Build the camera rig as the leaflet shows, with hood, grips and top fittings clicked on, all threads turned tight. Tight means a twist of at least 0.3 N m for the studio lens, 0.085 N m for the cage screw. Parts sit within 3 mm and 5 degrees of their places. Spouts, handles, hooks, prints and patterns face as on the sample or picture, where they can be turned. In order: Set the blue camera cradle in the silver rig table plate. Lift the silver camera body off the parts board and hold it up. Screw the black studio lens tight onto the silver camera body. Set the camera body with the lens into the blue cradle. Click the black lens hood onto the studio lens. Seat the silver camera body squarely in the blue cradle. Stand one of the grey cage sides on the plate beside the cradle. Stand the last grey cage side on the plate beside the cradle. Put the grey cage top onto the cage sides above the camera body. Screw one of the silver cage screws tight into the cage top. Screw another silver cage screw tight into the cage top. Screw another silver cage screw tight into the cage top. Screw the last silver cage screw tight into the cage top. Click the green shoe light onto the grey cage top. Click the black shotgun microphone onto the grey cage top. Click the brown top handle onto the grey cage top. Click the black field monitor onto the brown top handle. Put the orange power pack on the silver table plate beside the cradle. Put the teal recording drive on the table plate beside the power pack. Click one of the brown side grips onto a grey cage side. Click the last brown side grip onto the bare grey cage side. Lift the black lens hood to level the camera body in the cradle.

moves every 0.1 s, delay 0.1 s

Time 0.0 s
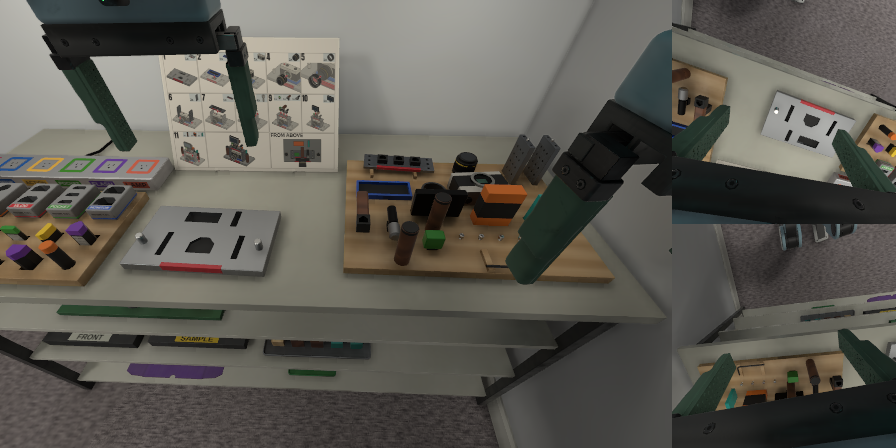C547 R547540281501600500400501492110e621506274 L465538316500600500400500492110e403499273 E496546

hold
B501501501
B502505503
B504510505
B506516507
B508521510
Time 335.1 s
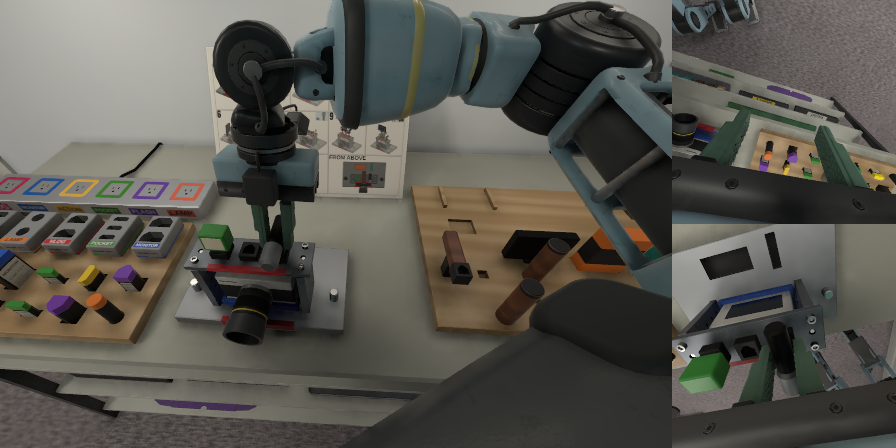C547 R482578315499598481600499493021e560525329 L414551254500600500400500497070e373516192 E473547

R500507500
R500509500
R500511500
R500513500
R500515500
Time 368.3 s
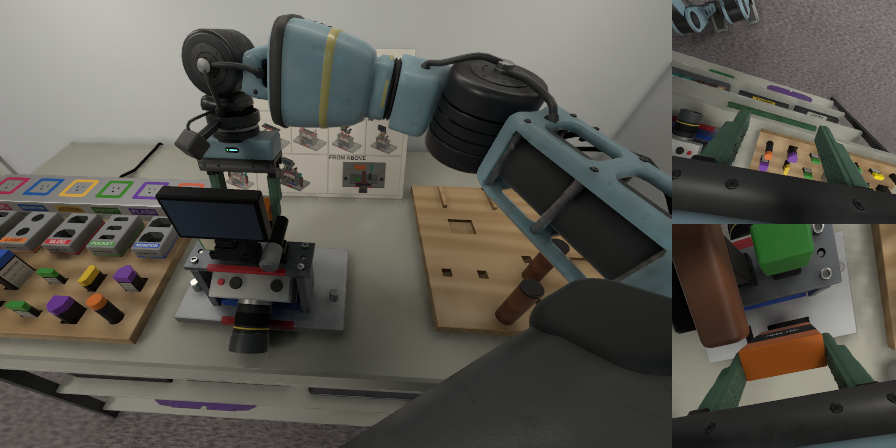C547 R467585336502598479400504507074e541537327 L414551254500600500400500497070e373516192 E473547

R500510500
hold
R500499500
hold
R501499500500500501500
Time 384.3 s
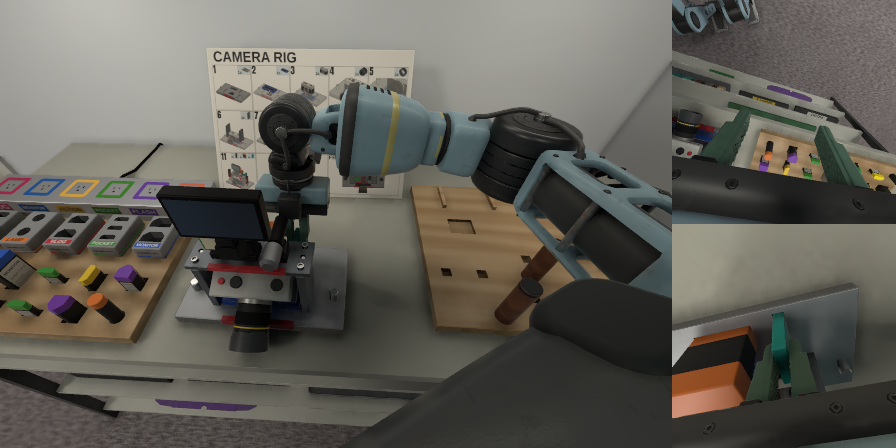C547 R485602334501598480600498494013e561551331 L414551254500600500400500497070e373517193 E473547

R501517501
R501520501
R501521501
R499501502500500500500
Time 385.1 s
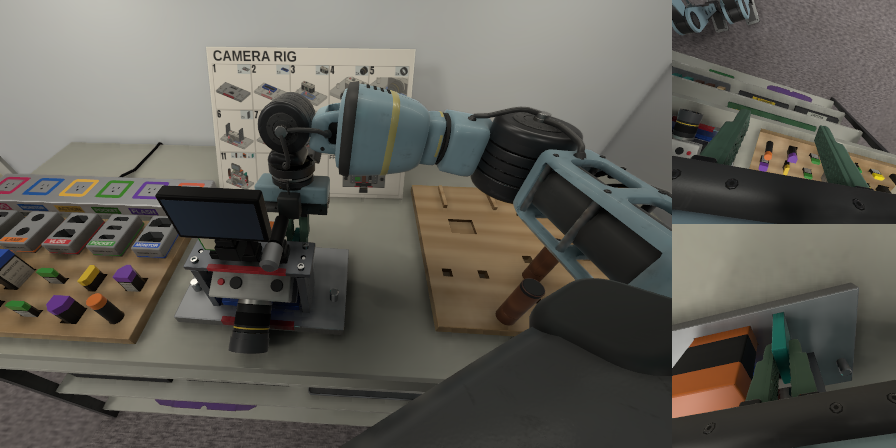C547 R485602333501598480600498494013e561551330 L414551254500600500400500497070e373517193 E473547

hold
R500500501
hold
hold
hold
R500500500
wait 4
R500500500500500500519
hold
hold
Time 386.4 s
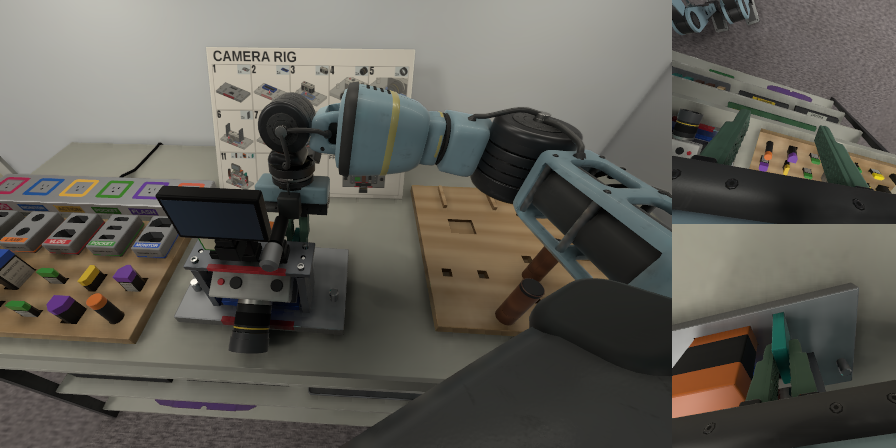C547 R485602333501598480600498494013e561551330 L414551254500600500400500497070e373517192 E473547

hold
R500494500
R500483500
R500467500
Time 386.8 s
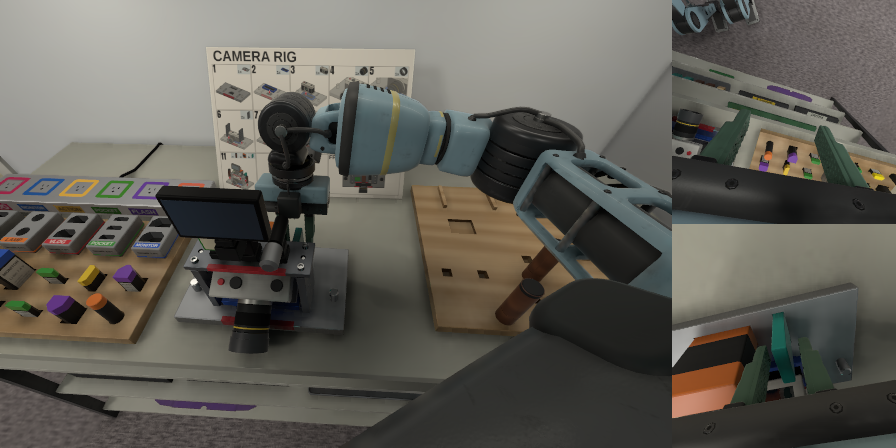C547 R485601333501598480600498494032e561551330 L414551254500600500400500497070e373517192 E473547

R501454499500499500500
R502446500500494501500
R504444502500486503500e498468500
R507455503500478505469e502469499
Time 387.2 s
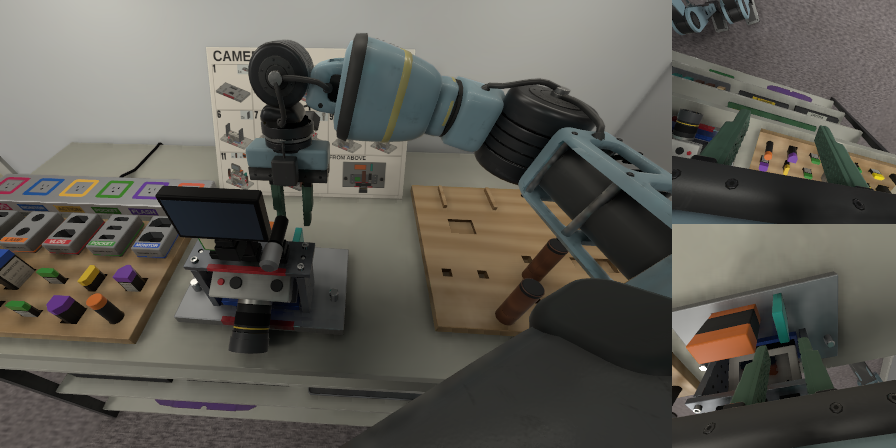C547 R485583333501598480600499497032e560542331 L414551254500600500400500497070e373517192 E473547

R509473504501472506500e509477498
R509488506501469508500e509486499
R509497506500468508500e508495500
R508497505500468507500
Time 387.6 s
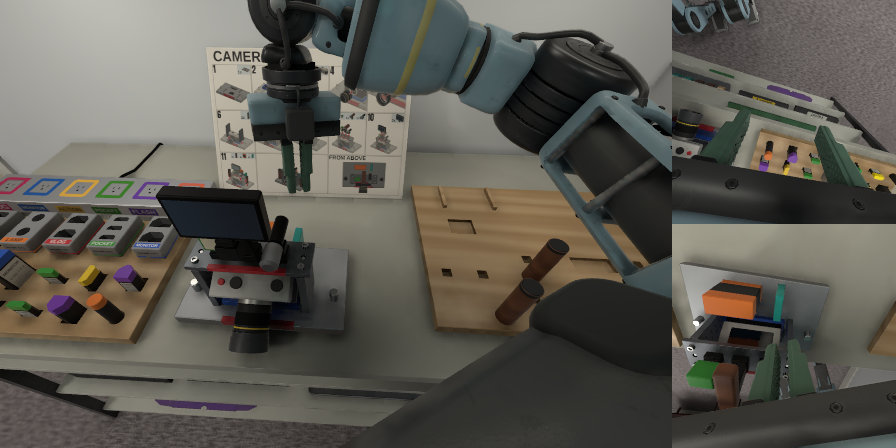C547 R488569335500598480593507535003e563532330 L414551254500600500400500497070e373517193 E473547

R506497504501468507500
R503498504501468508500e503498500
R501498503501467508500e503493499
R499497502501467508500
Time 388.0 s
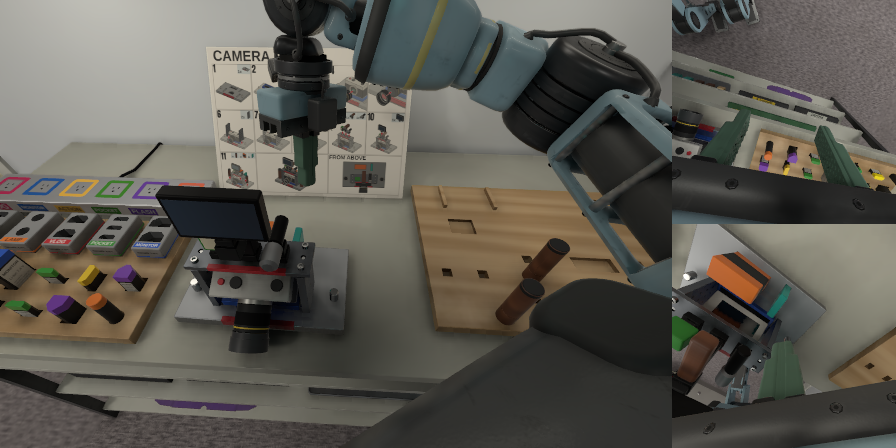C547 R491568337499598479570515570000e565532330 L415551254500600500400500497070e373517192 E473547

R499498502500467507500
R498499502500468507500
R495498501501468508500
R493498500501468508500e495493500
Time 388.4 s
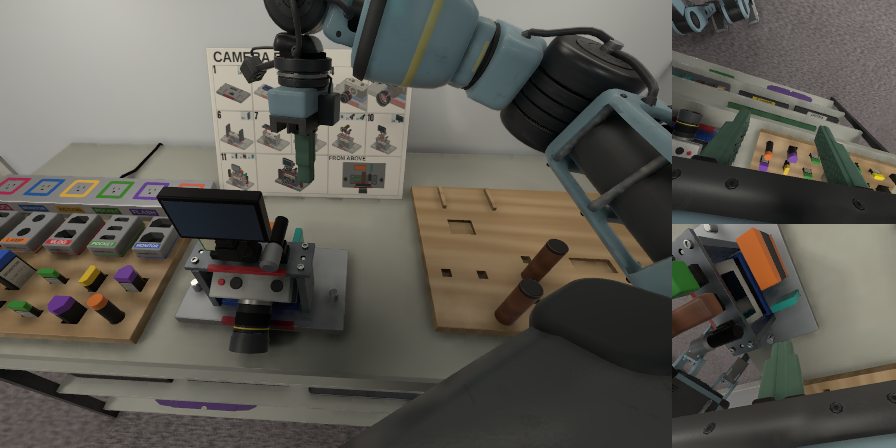C547 R491568338499598478521522595000e564532330 L414552254500600500400500497070e373517192 E473547

R490498499500468508500e492491499
R489497499500468508500
R488498499501467508500
R487499499501468507500
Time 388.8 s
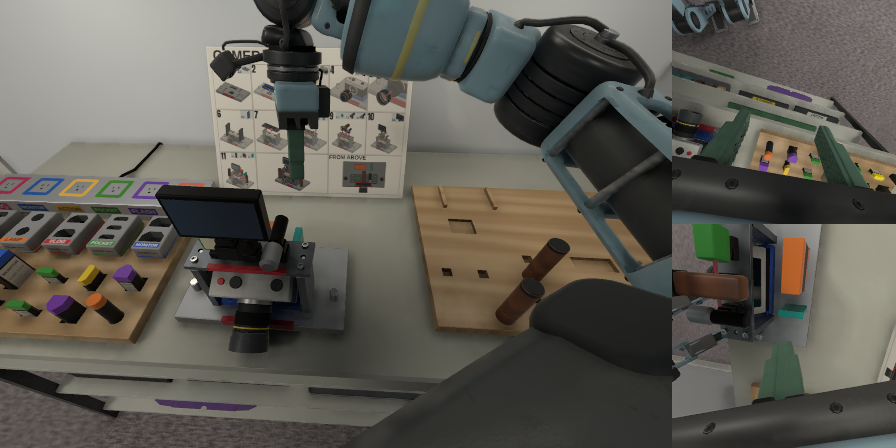C547 R487566338499597477472522594000e560530330 L415551254500600500400500497070e373517192 E473547

R485499498501468507500e484495499
R482499497500468508500e483493498
R481498496500468508500e481496497
R479499496501467508500e478499496
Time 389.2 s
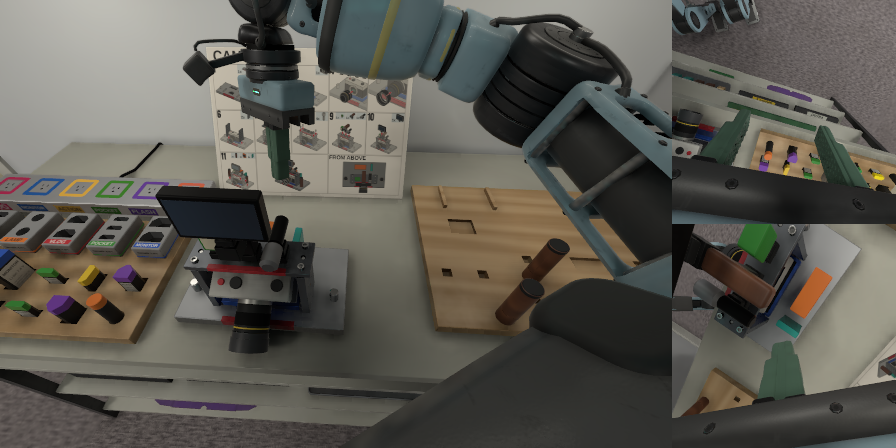C547 R480566337499597476430516570000e553529329 L414551254500600500400500497070e373517193 E473547

R477500496501468508500
R477507495501469508500
R480519496500472507500
R485530497500478505500
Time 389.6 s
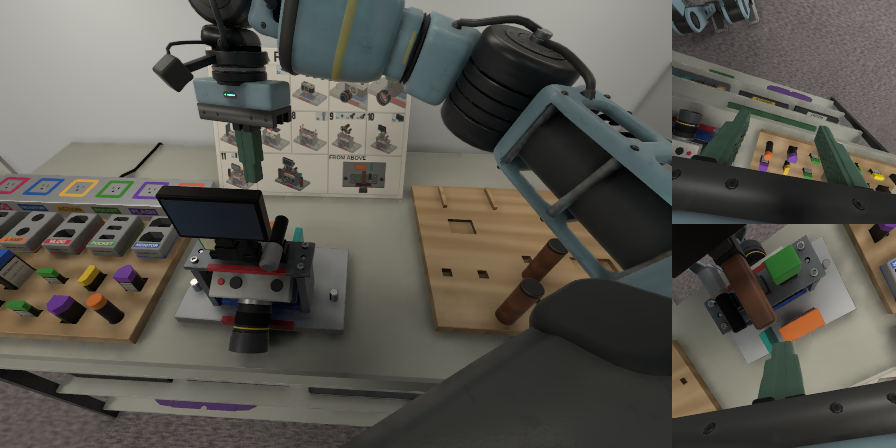C547 R472565335500597476406508534000e544530327 L415551254500600500400500497070e373517192 E473547

R491536499501487503500
R496534500
R499527500500499501500
R500516500
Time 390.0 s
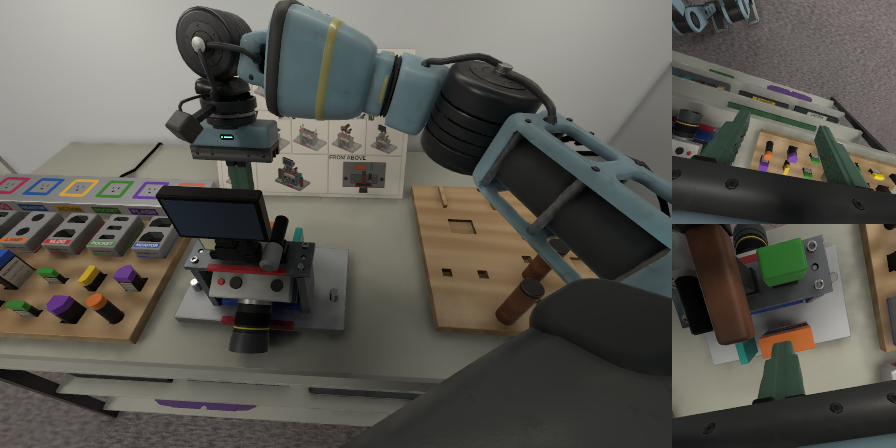C547 R466580334501597476400503507000e540537327 L415551254500600500400500497070e373517192 E473547

R500507500500500500500
hold
hold
R501500501
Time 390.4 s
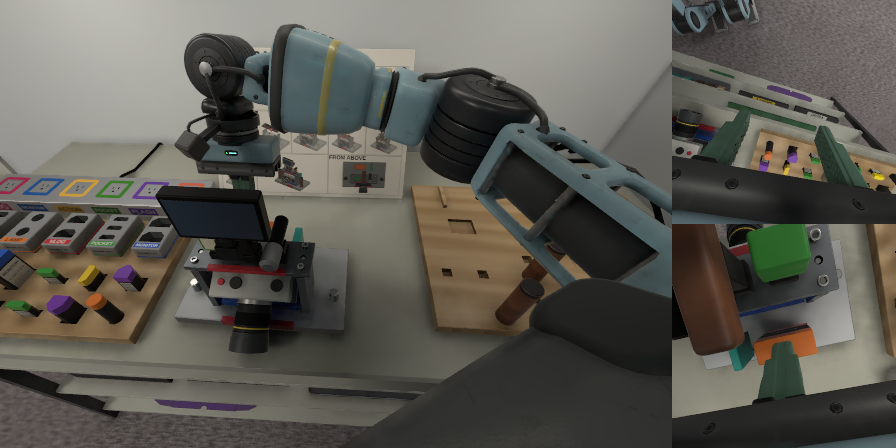C547 R466584334501597476400502507000e540540327 L415551254500600500400500497070e373517192 E473547

R502501503
R502502503499499501500
R501504501
R500505500500500500500
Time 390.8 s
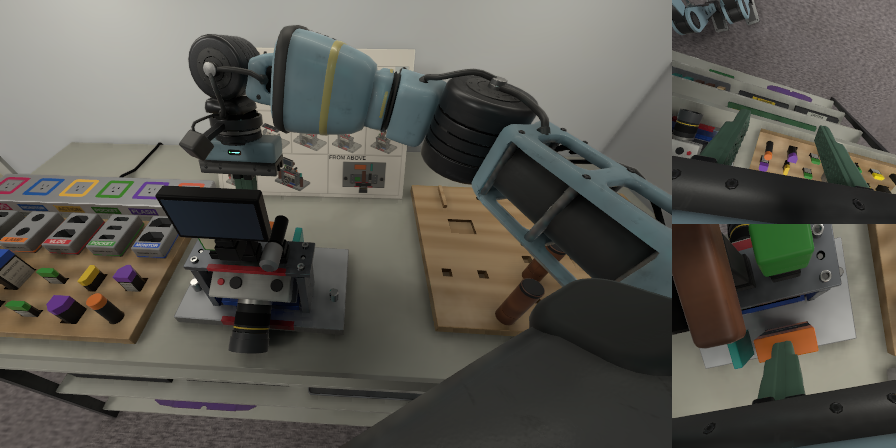C547 R467585335500597475400502506000e541540327 L414551254500600500400500497070e373517192 E473547

R500506500
R500506500
R500506500
R500505500
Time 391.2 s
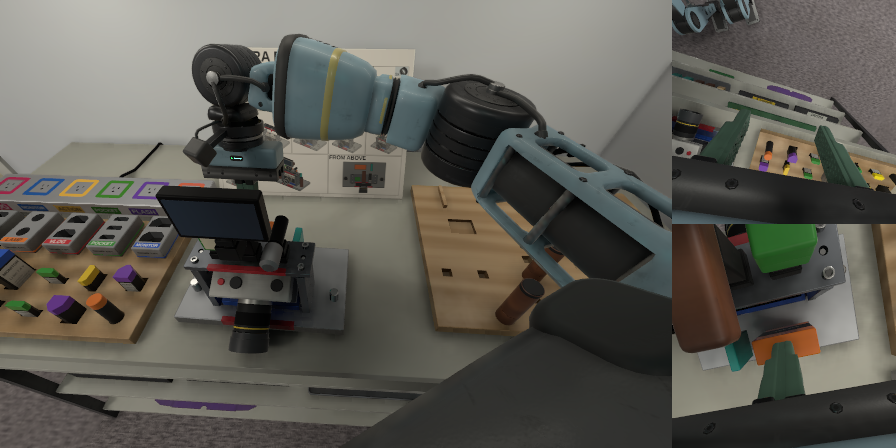C547 R467587335500597475400502506000e541541327 L414551254500600500400500497070e373517192 E473547

R500505500
R500505500
R500506500
R500506500
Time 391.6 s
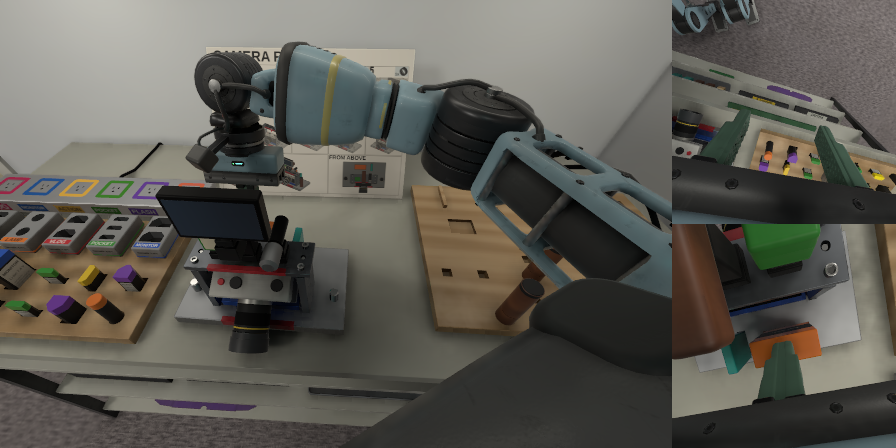C547 R467589335500597475400502506000e541542328 L414551254500600500400500497070e373517192 E473547

R500508500
R500511500
R500513500
R501515500
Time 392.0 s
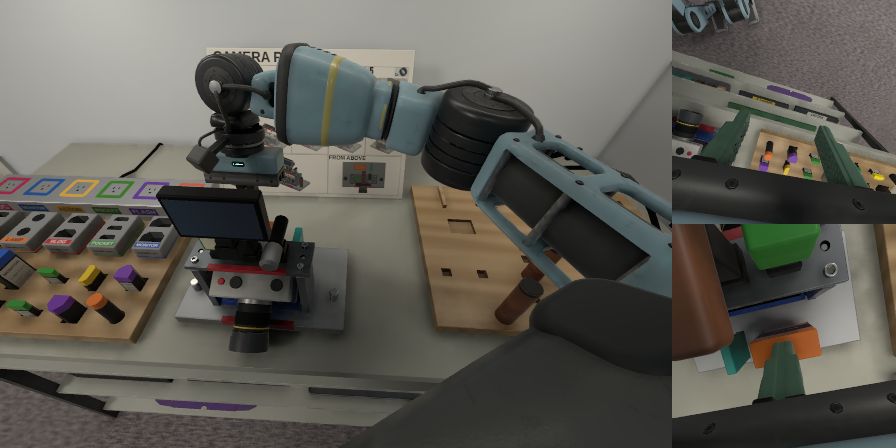C547 R467590335499597476400501506000e541543328 L414551254500600500400500497070e373517193 E473547

R501517500
R501520500
R501522500
R501523500
R499502502500500500500
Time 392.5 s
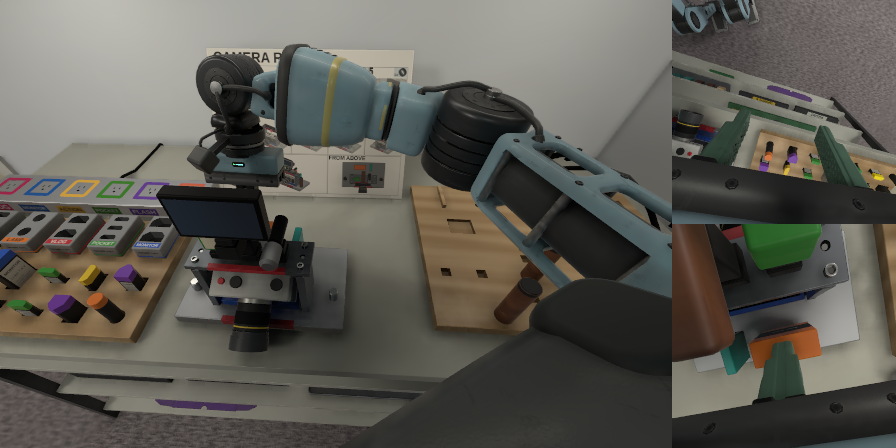C547 R466590336499597476400500506000e541543328 L414551254500600500400500497070e373517193 E473547

R500502501499500499500
hold
hold
hold
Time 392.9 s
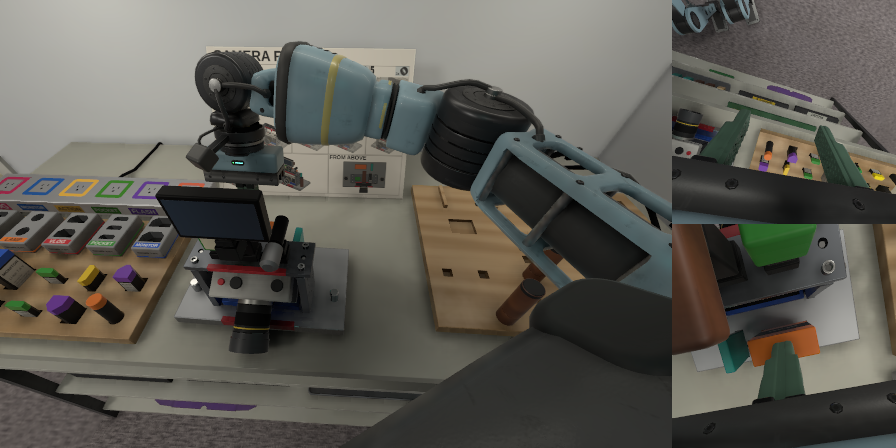C547 R467589335499597476400501506000e541543327 L415551254500600500400500497070e373517192 E473547

hold
R501490498
R504478498500501499500
R517471498500504500500
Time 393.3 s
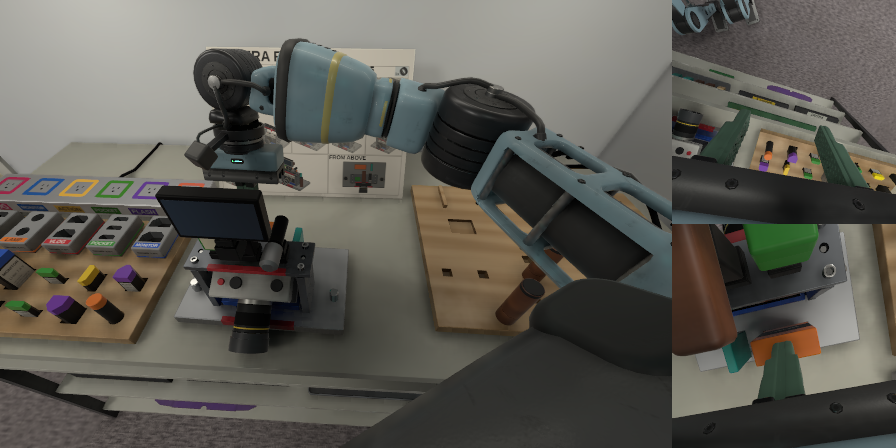C547 R467587335500597475400501506000e541542327 L415551254500600500400500497070e373517192 E473547

R534474496499508500540
R550481495499512500540
R558488494500514500540
R562492493500515499537
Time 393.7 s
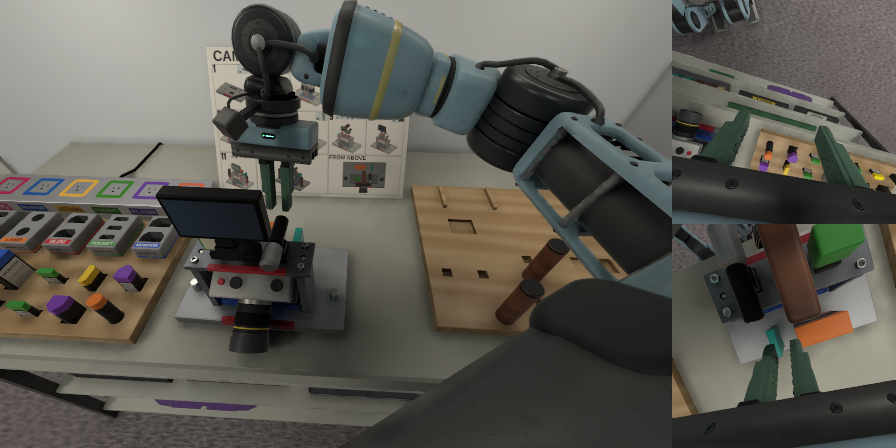C547 R483577333496597476402501520022e556538330 L414551254500600500400500497070e373517192 E473547

R562494492499515499500e567498494
R562495493499515500500
R563497493499515500500
R563499493499515499500
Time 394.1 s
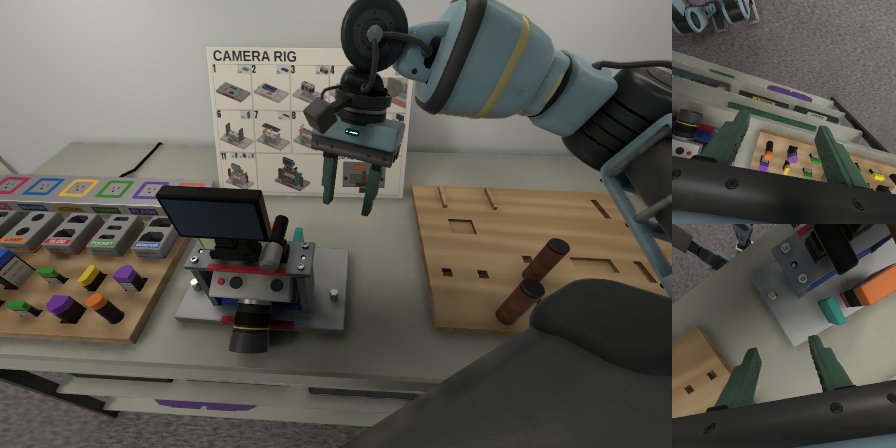C547 R509575330491597477409501541052e585538328 L415551254500600500400500497070e373517192 E473547

R563500493499515499500
R563501494499515500500
R563503494499515500500
R563504493500515499500
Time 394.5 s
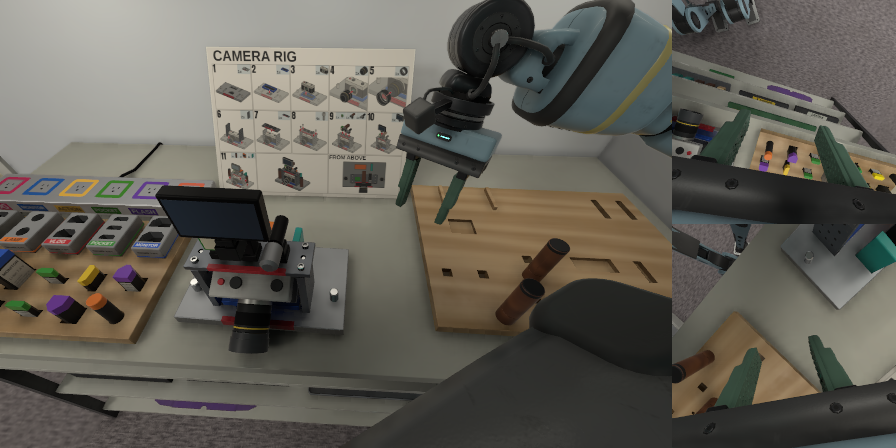C547 R536575327485597479420501560052e612540316 L415551254500600500400500497070e373517192 E473547

R562505493500515499500
R561506494499515499500
R561507494499514499500
R558508494500513499500
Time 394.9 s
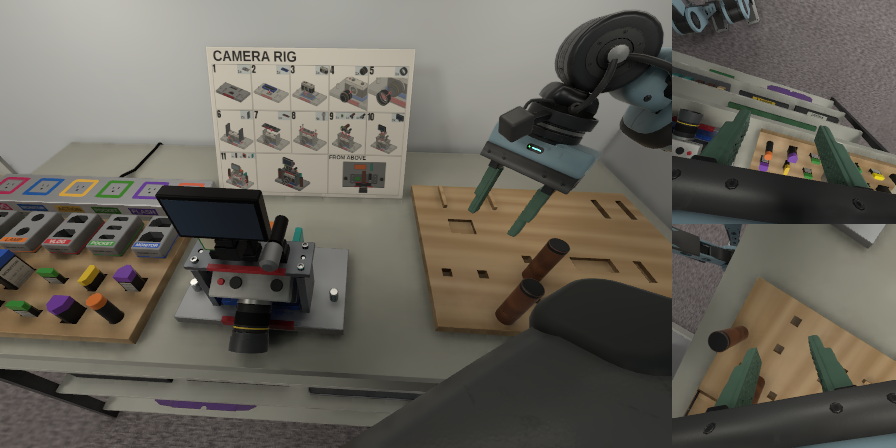C547 R563577325481597482436502577052e634540295 L415551254500600500400500497070e373517192 E473547

R554509494500513500500e523502450
R547508495500512500500e516504457
R537507497500509500500e510502468
R525509498499506499500e506499479
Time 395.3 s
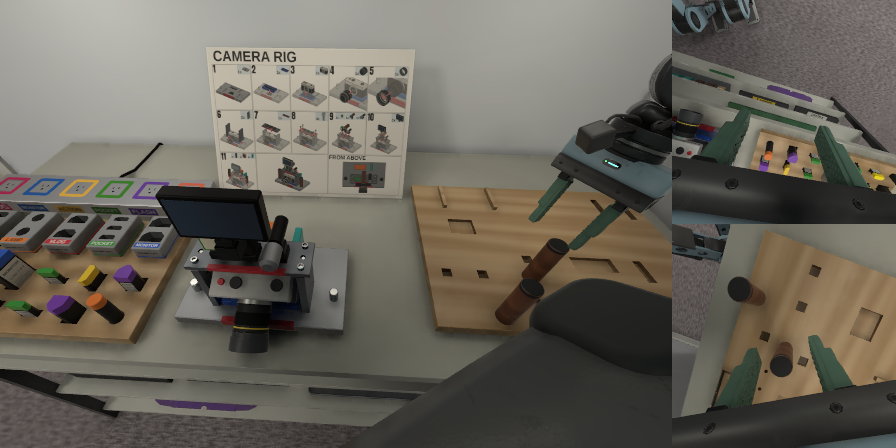C547 R585581322478596486451502587052e644541273 L414551254500600500400500497070e373517192 E473547

R514511499500503499500
R507508500
L500500500
hold
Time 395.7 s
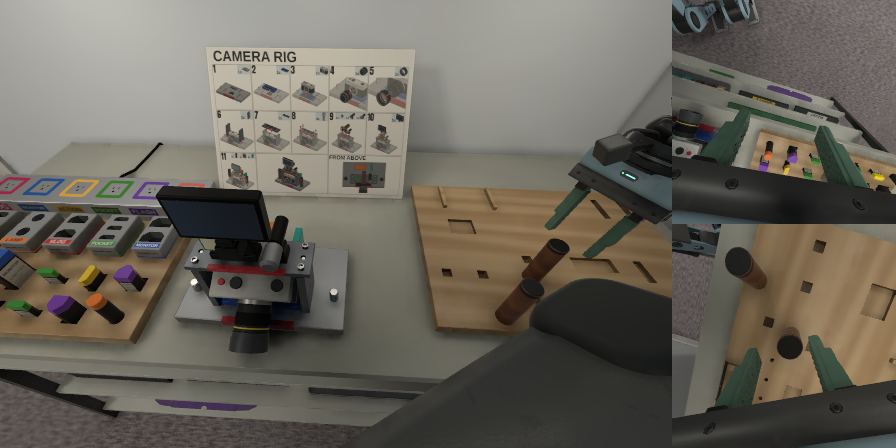C547 R590584322478597486455502589052e646540266 L414551254500600500400500497070e373517192 E473547

hold
R499508502
R499517504
R499522503
R500521502
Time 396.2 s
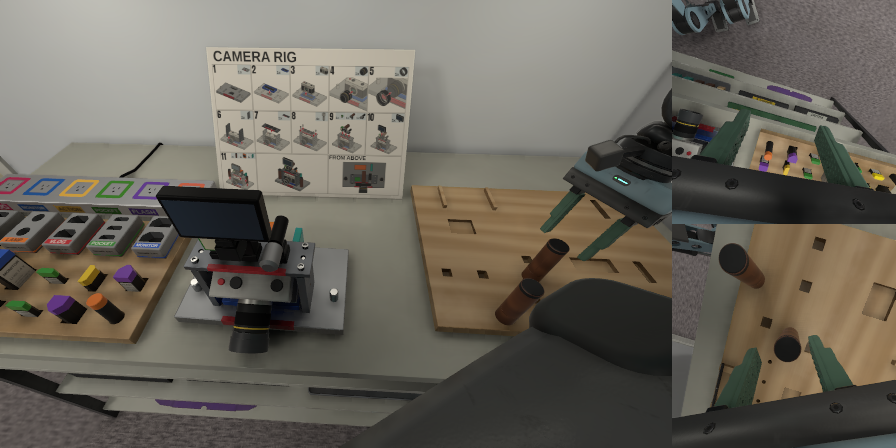C547 R590588323478597486455502589052e646540267 L414551254500600500400500497070e373517192 E473547

R500517500
R500512500
R500506500
R500502500
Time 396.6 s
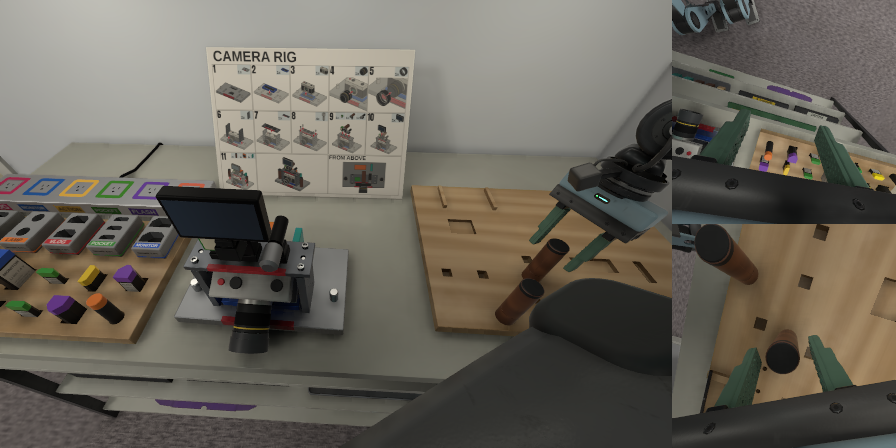C547 R590595323478597486455502589052e646540267 L414551254500600500400500497070e373517192 E473547

hold
R500500500500500500460
R500500500500500500460
R500500500500500500460
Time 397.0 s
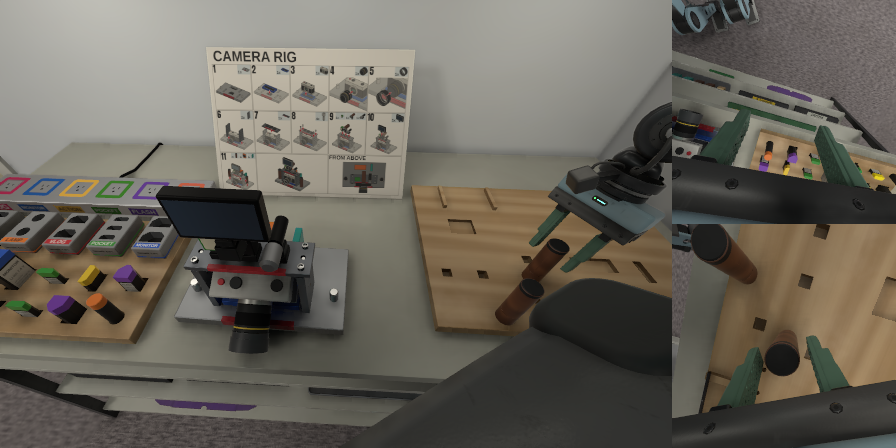C547 R590596323478597486454502589048e646540267 L414551254500600500400500497070e373517192 E473547

R500500500500500500467
hold
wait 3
R500487500
R496475499
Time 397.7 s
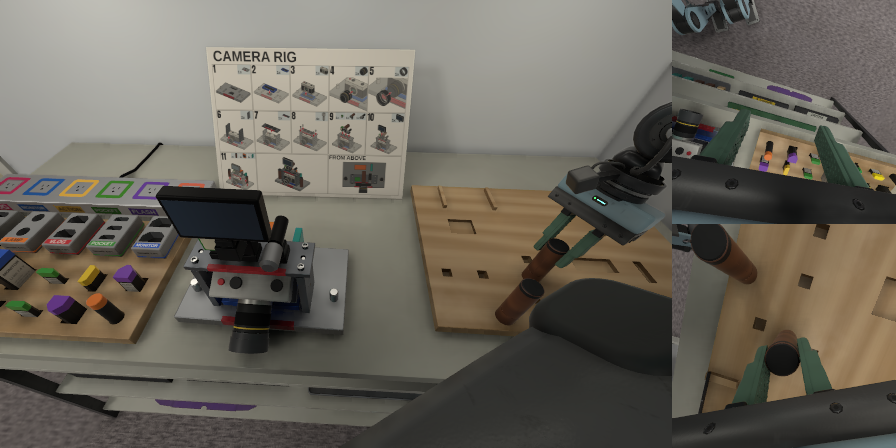C547 R590596323478597486454502589029e646540267 L414551254500600500400500497070e373517192 E473547

R481470497500502500500
R463472496500503500500e494505523
R447479495500504500500
R438485494500505500500
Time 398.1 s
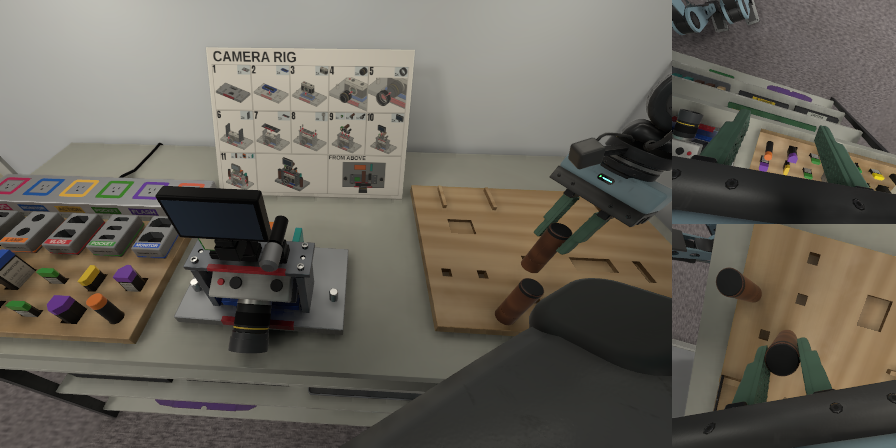C547 R582584322478597487457502590029e645540271 L414551254500600500400500497070e373517193 E473547

R435491492500506501500
R435494492500506501500
R435497493500506501500
R435499494500506501500
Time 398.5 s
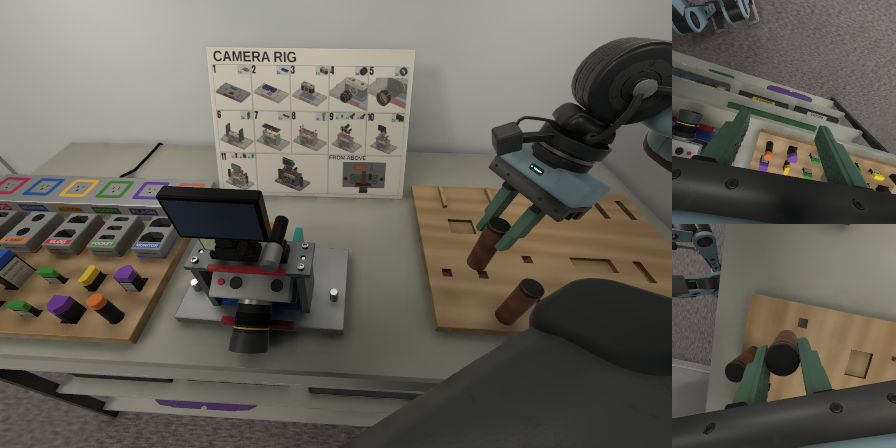C547 R555580319478597490464501593029e636540291 L414551254500600500400500497070e373517193 E473547

R435502493500506501500e454499551
R435505493501506501500e450498547
R438507494501505501500e447499541
R442508494500505501500e445502535
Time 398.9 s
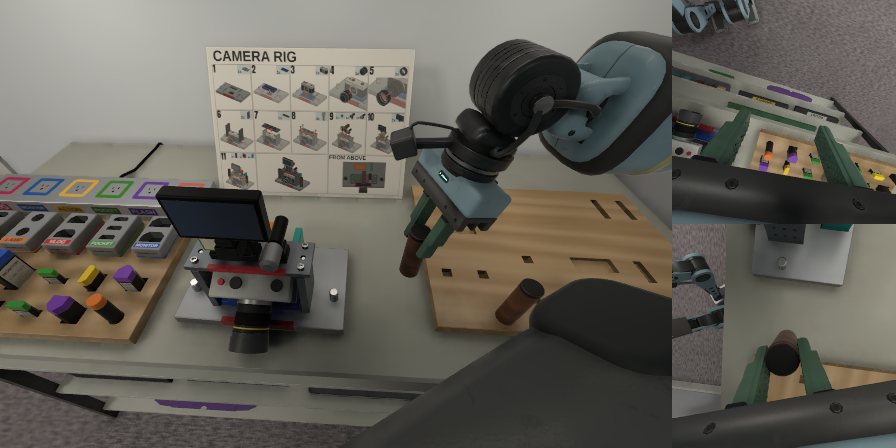C547 R531580316477597492471501596029e616540313 L415551254500600500400500497070e373517192 E473547

R451509495500505500500e452503527
R460509496500504500500e460503519
R473510498500503501500e474502510
R485511499e486502504
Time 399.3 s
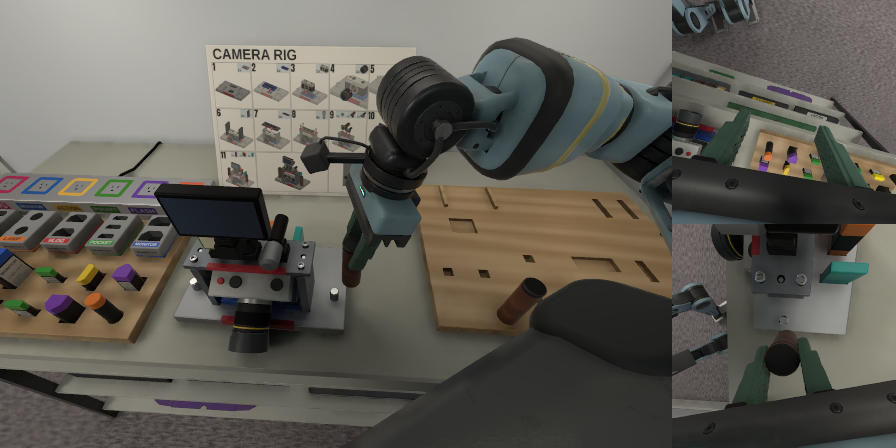C547 R506584313477597495479500598029e595540325 L415551254500600500400500497070e373516192 E473547

R495509500e496505502
Re499503500
hold
R500498501501500500500
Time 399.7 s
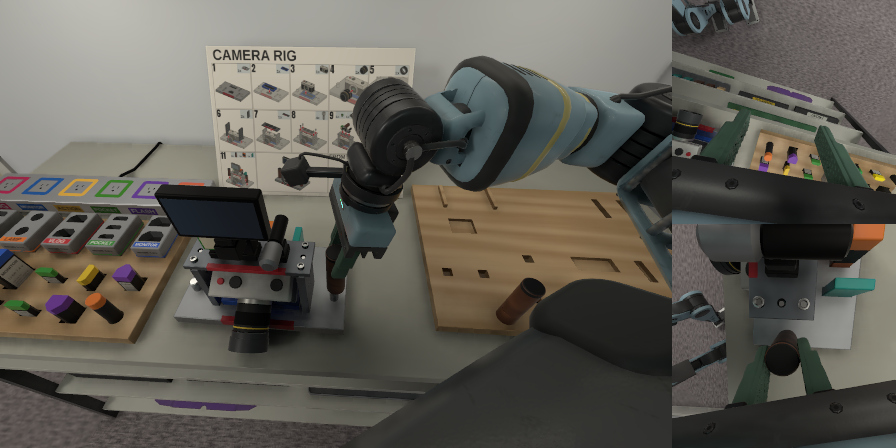C547 R502588313476597495480500598029e592542326 L415551254500600499400500497070e373517192 E473547

hold
R500500500
R499501498499500500500
R498502496
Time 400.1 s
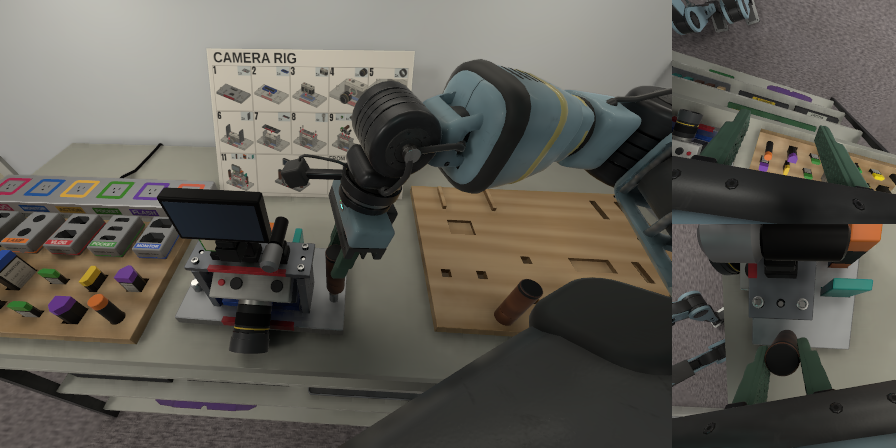C547 R502588314476597496480499598029e592543327 L414552254500600500400500497070e373517192 E473547

R498504497
R499505499
R500506500
R500505500
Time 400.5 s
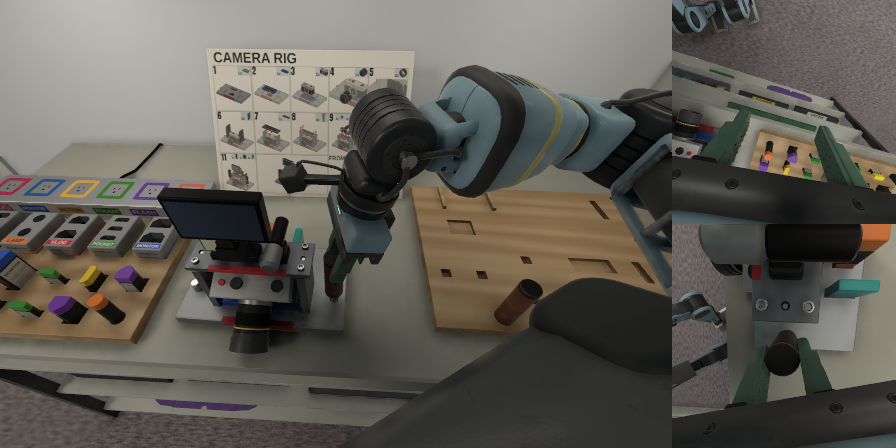C547 R501590312476597495480500598029e591544327 L414552254500600500400500497070e373517192 E473547

R500505500
R500505500
R500505500
R500505500
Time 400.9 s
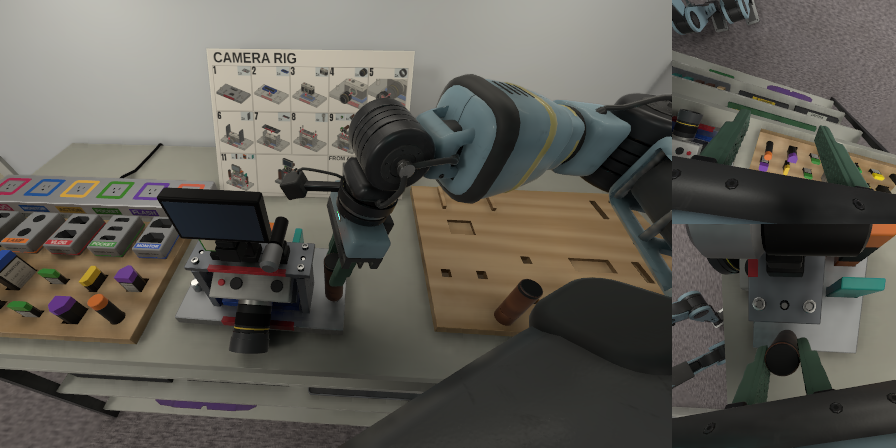C547 R501592312476597495480500598029e591545327 L414552254500600500400500497070e373517192 E473547

R500505500
R500505500
R500505500
R501505500
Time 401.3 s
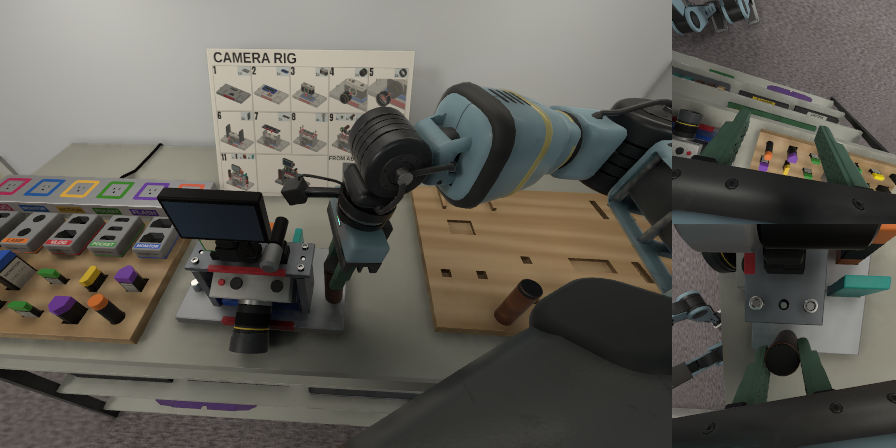C547 R501594312476597495480500598029e591546327 L414552254500600500400500497070e373517192 E473547

R501505500
R500505500500500499500
R500505501
R500506501
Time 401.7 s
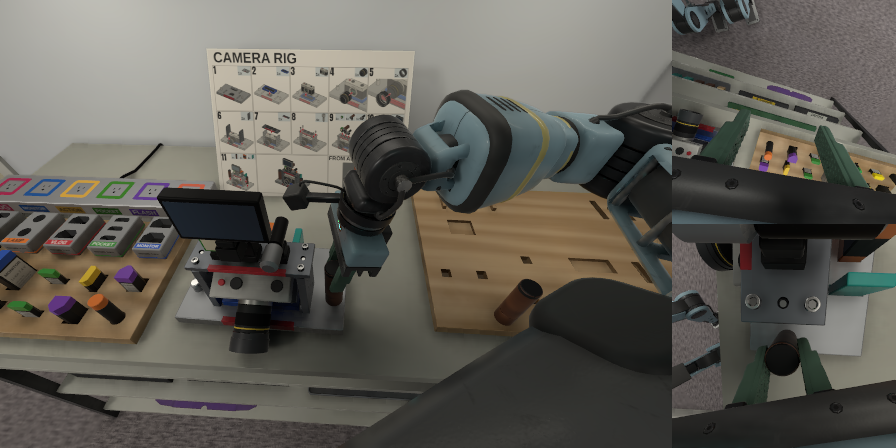C547 R501596312476597495480500598029e591547327 L414552254500600500400500497070e373517192 E473547

R501508501
R501510501
R501512501
R501514501
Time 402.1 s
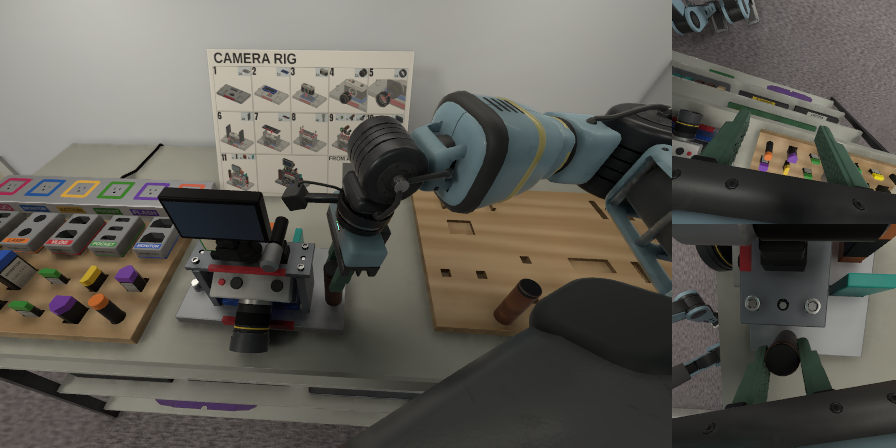C547 R501597313476597495480500598029e591547327 L414552254500600500400500497070e373517193 E473547

R500500501500500500500
R501500501500500499500
hold
hold
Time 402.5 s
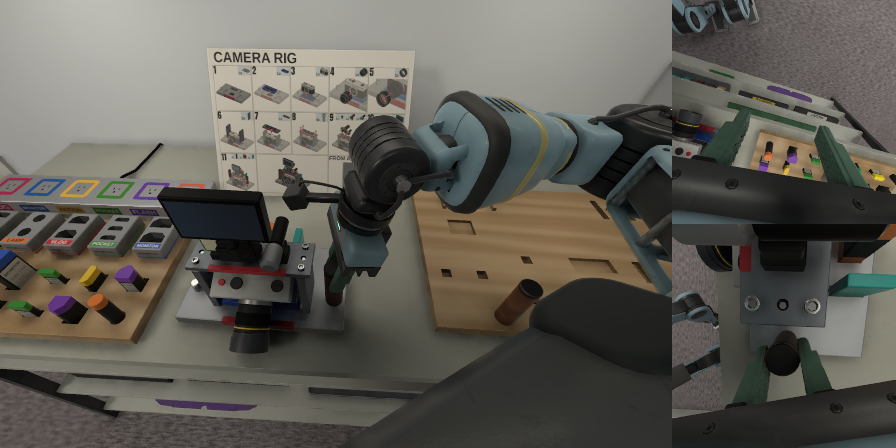C547 R501596312476597495480500598029e591547326 L414552254500600500400500497070e373517192 E473547

hold
hold
R501501501500500499525
hold
hold
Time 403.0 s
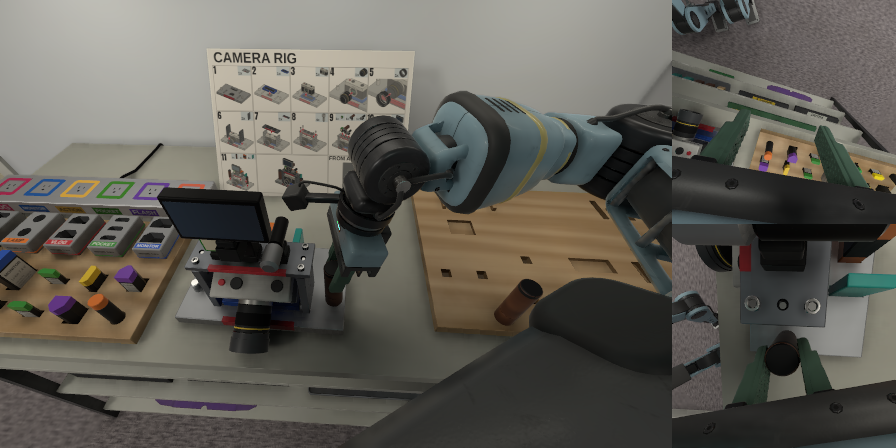C547 R501596312476597495480500598029e591547327 L414552254500600500400500497070e373517193 E473547

hold
R500498500
R500488499
R500477499
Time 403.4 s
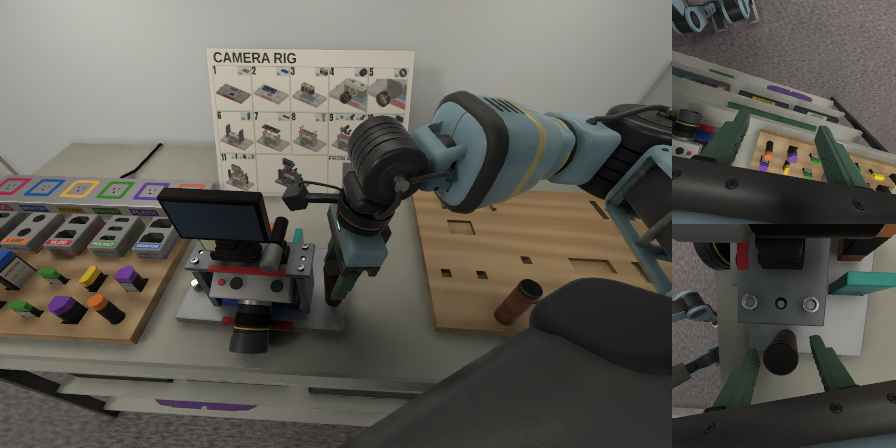C547 R501596313476597495480500598054e591547327 L414552254500600500400500497070e373517192 E473547

R502465499500499500500
R509458499499497501500
R527465497498491503500
R546478494497485504497e552493477
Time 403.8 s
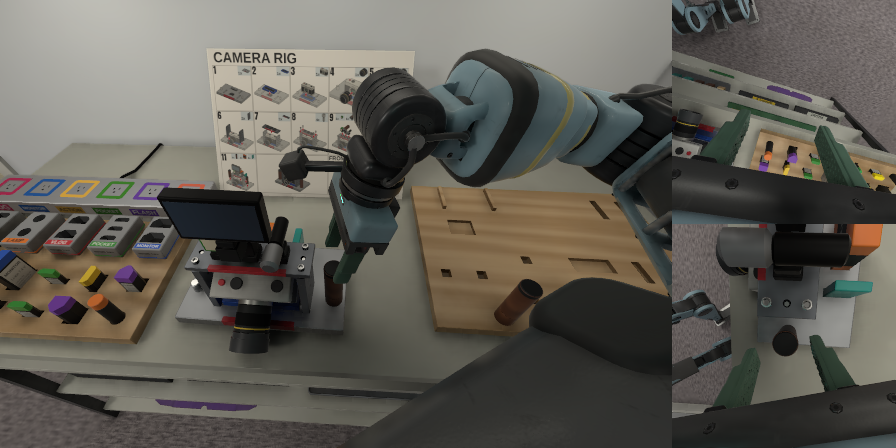C547 R503583312476597494478500598054e592542326 L414552254500600500400500497070e373517192 E473547

R557488492497482505500
R559492492496481505500
R559497492496481505500
R559500492496481505500
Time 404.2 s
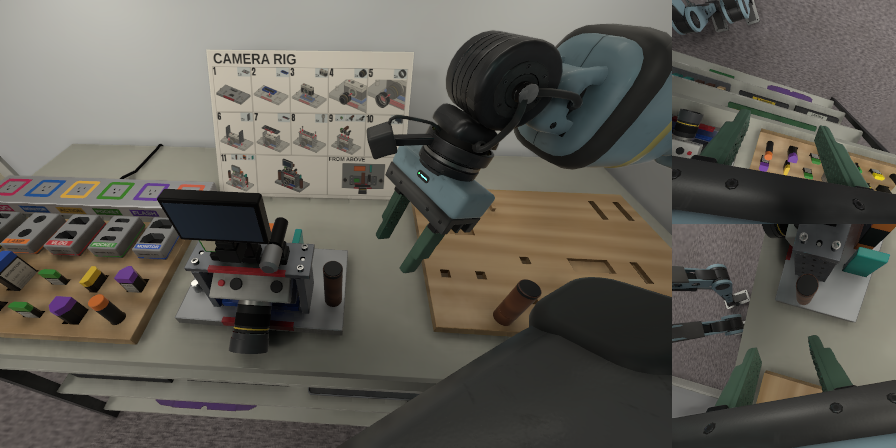C547 R524576310472594483455503589051e615541314 L414553254500600500400500497070e373517192 E473547

R559504492496481505500
R558507493496481505500
R555509493496482504500
R549511494497484503500e521498462
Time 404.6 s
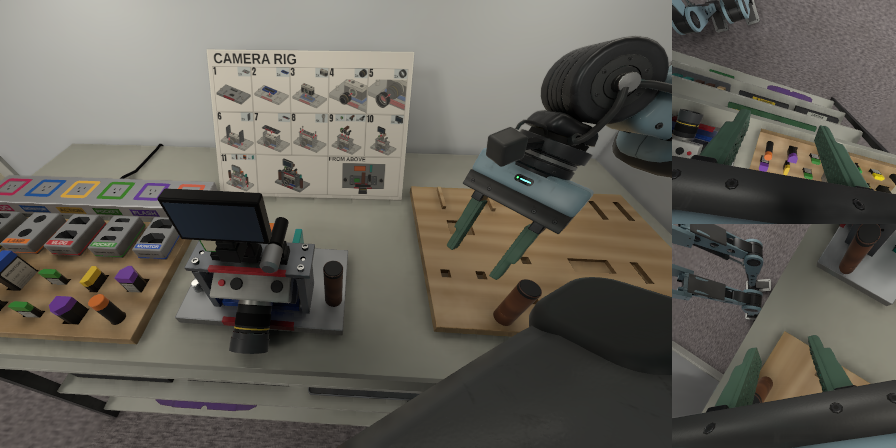C547 R550577306470590468432503573051e635540292 L414553254500600500400500497070e373517192 E473547

R541511495498486503500
R533510496498489503500
R522511498498493501500
R512513499499496500500
